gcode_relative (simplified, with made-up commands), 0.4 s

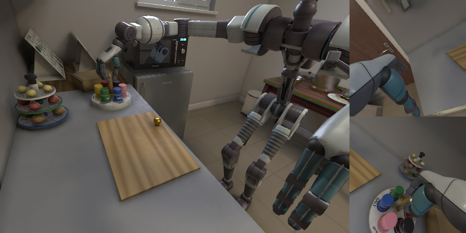R 729 -584 963, 0 1 -100, 100 2 0, 13, tips 21 39 152, 30 73 154, 6 73 154. L 722 318 1079, 0 0 -100, -100 0 0, 119, tips 22 14 152, 30 -130 154, 6 -130 154. Base. Camera 1030 312 1311, -56 -63 -53, -78 61 10

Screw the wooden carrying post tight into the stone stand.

T1 G91 G1 X1.9 Y-0.3 Z0.2 A-0.2 B0.3 C-33.9 S0.0
